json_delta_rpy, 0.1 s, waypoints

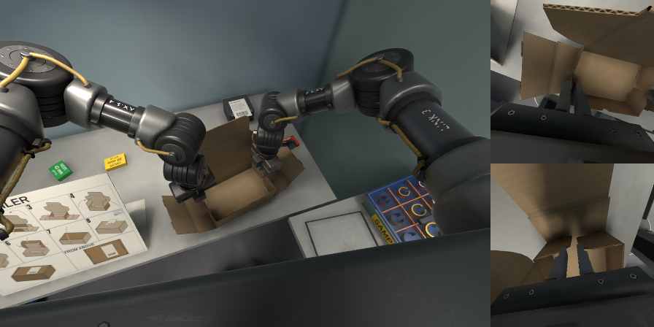R 507 -135 82, 4 1 -100, -93 -37 -4, 19. L 410 90 154, 15 4 -99, 36 -93 2, 8. Base. Head -9 57. Camera 117 -10 757, 53 -8 -84, -15 -99 0

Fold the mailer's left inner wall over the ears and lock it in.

{"right": {"position": {"x": -1.3, "y": -0.8, "z": -9.5}, "rotation": {"roll": -0.4, "pitch": 0.9, "yaw": 0.0}, "grip": 0.19}, "left": {"position": {"x": -31.2, "y": 79.8, "z": 17.3}, "rotation": {"roll": -1.0, "pitch": 1.9, "yaw": 0.0}, "grip": 0.00}, "head": {"pan": -0.6, "tilt": -0.2}}
